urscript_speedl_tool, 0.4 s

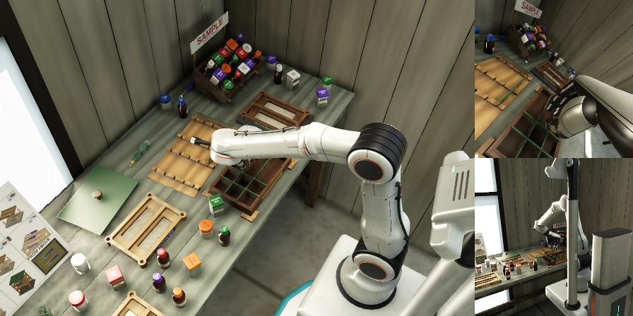R 19 1172 921, 4 100 7, 45 -8 89, 14, tips 21 49 177, 34 85 178, 9 84 178, -14 57 93, -30 56 84. Base. Camera 1288, -1 78 62, 100 1 0

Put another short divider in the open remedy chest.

speedl(in_tool([0.045, 0.021, -0.017, 0.01, 0.05, -0.49]), a=5)
rq_move(230)
set_thumb([0.000, 0.000, 0.000])
set_index([0.000, 0.000, 0.000])
set_middle([0.000, 0.000, 0.000])
set_ring([0.000, 0.000, 0.000])
set_little([0.000, 0.000, 0.000])
set_base([0.000, 0.000, 0.000])
